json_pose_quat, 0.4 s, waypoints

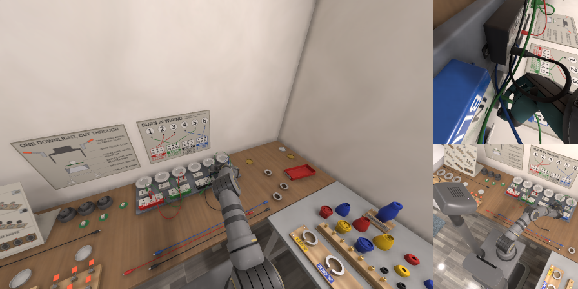R 702 -176 51, 77 -34 -54, 45 89 9, 0, tips 13 30 89, 15 48 91, 6 38 53. Base. Camera 18 122 756, 75 -34 -57, -42 -91 0
{"arm": {"position": [0.702, -0.176, 0.051], "rotation": [0.474, 0.227, 0.848, -0.071], "gripper": 0.000, "thumb": [0.013, 0.030, 0.089], "index": [0.015, 0.048, 0.091], "middle": [0.006, 0.038, 0.053]}, "base": [0.000, 0.000, 0.000]}

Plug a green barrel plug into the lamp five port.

{"arm": {"position": [0.701, -0.175, 0.050], "rotation": [0.471, 0.227, 0.849, -0.073], "thumb": [0.016, 0.044, 0.081], "index": [0.018, 0.034, 0.081], "middle": [0.006, 0.037, 0.055]}, "base": [0.000, -0.001, 0.000]}
